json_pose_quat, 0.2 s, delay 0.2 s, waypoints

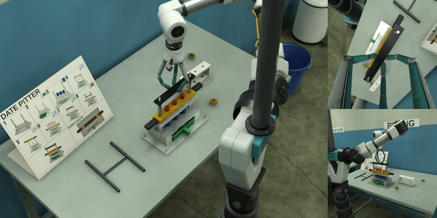R 410 -210 234, -1 0 -100, 98 -21 -1, 26, tips 0 -25 199, 13 11 197, -12 11 198. Base. Camera -212 915 1503, 35 -58 -74, -86 -51 0
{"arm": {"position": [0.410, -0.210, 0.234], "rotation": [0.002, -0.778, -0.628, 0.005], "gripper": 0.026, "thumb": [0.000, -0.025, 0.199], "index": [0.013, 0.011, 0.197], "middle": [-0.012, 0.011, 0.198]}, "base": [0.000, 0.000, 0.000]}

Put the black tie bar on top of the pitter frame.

{"arm": {"rotation": [-0.001, -0.780, -0.626, 0.009], "gripper": 0.032, "thumb": [0.000, -0.029, 0.199], "index": [0.016, 0.013, 0.197], "middle": [-0.014, 0.013, 0.198]}, "base": [0.000, 0.000, -0.001]}
